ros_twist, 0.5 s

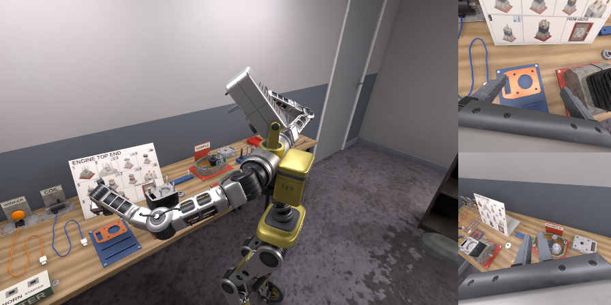R 405 -347 449, 80 17 -57, 20 -98 -1, 14. L 611 354 146, 40 -40 -83, -71 -71 0, 110. Base. Camera -201 860 893, 39 -79 -47, -88 -47 4

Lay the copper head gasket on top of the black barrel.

right_twist: {linear: {x: 0.000, y: 0.000, z: 0.000}, angular: {x: 0.00, y: 0.00, z: 0.00}}
right_gripper: {position: 0.014}
left_twist: {linear: {x: 0.013, y: 0.021, z: -0.135}, angular: {x: -0.22, y: -0.32, z: 0.70}}
left_gripper: {position: 0.110}
cmd_vel: {linear: {x: 0.000, y: 0.000}, angular: {z: 0.000}}
